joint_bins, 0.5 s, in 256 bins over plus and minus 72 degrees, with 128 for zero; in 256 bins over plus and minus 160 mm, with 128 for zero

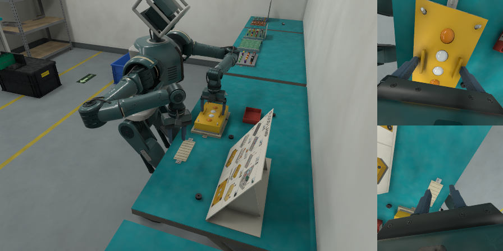R joints 105 100 -94 135 -84 99 -93, 272 -383 154, 1 0 -100, -78 -62 -1, 44. L joints 83 17 -90 115 -98 91 8, 331 -1 78, 1 0 -100, 100 0 1, 102. Torso joints 346. Base. Camera 583 -1194 826, -25 78 -57, 95 32 2

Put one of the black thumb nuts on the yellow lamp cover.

128 128 128 128 128 128 128 103 131 129 137 122 135 126 105 110 128 128 128 128
